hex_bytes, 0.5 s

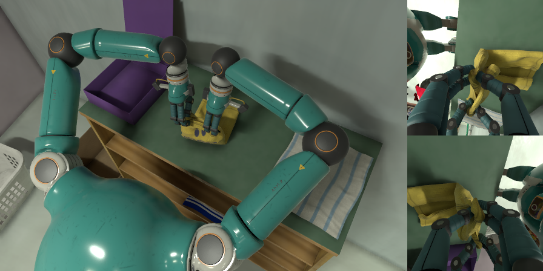R -14 775 543, -15 98 -13, -37 -18 -91, 0, tips 0 -6 143, 12 10 146, -12 7 145. L -100 776 577, 4 98 -20, 37 17 91, 0, tips 0 7 143, 12 -10 145, -12 -10 145. Base. Camera 1758, -5 83 55, 100 6 0

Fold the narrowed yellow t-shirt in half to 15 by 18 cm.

7EF65B8286CF80C821FFF8008008008008008008008008008179A58289418027DDFFF800800800800800800800800800800800800
